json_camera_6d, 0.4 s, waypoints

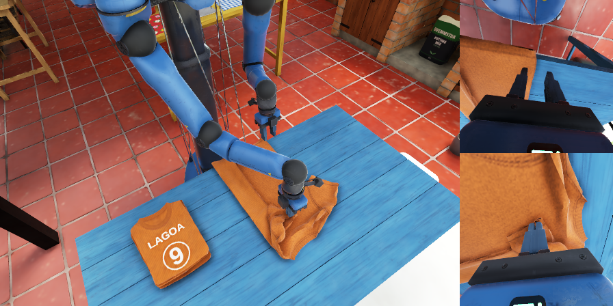R 214 206 913, 13 67 73, 45 62 -65, 2. L 165 -78 1118, 14 70 70, 86 -44 27, 36. Base. Camera 1676, -7 -61 -79
{"right": {"position": [0.214, 0.206, 0.913], "rotation": [0.885, -0.409, 0.222, 0.447, 0.615, -0.649], "gripper": 0.002}, "left": {"position": [0.165, -0.078, 1.118], "rotation": [-0.498, -0.564, 0.659, 0.855, -0.445, 0.265], "gripper": 0.036}, "base": [0.000, 0.000, 0.000]}

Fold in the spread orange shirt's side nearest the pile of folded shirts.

{"right": {"position": [0.217, 0.212, 0.919], "rotation": [0.895, -0.395, 0.206, 0.426, 0.620, -0.659], "gripper": 0.017}, "left": {"position": [0.165, -0.078, 1.118], "rotation": [-0.498, -0.564, 0.659, 0.855, -0.445, 0.265], "gripper": 0.036}, "base": [0.000, 0.000, 0.000]}
